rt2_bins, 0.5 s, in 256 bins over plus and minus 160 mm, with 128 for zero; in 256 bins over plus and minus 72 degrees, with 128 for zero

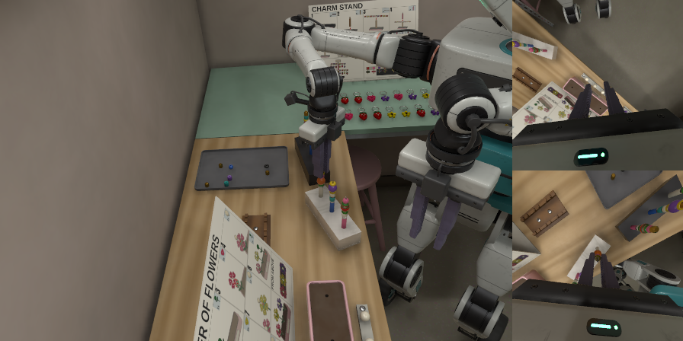R 337 -318 139, 0 0 -100, -100 1 0, 15. L 520 20 298, 0 0 -100, 0 100 0, 30. Base. Camera 1020 138 864, -53 -54 -66, -66 75 -9

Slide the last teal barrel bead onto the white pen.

0 128 128 130 128 128 128 195 128 128 128 128 128 128 195 128 128 128
